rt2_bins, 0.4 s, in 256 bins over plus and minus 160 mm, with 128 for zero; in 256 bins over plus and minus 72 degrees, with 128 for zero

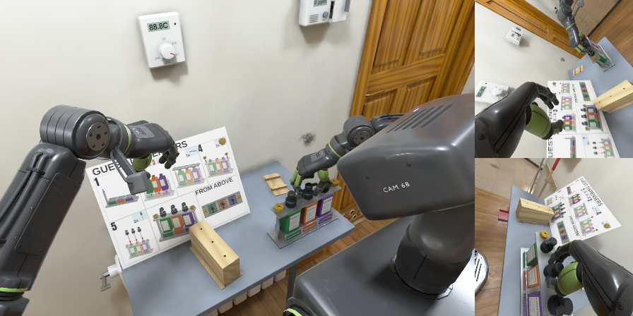R 403 -173 1047, 0 1 -100, 55 83 1, 24, tips 14 28 123, 24 66 125, 6 67 125, -10 40 59, -21 40 53. L 442 222 1268, 43 1 -90, -30 94 -14, 31, tips 15 -24 124, 24 -70 125, 6 -70 125, -10 -40 66, -21 -39 60. Base. Camera -63 295 1625, 73 -37 -58, -48 -87 -4

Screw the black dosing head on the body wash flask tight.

0 128 129 126 127 129 68 232 128 128 128 128 128 128 128 128 128 127 129 128 128 128 128 128 128 128 128 128 128 171 128 128 128 128 128 128 128 128 128 128 128 128 128 128 128 128 128 128
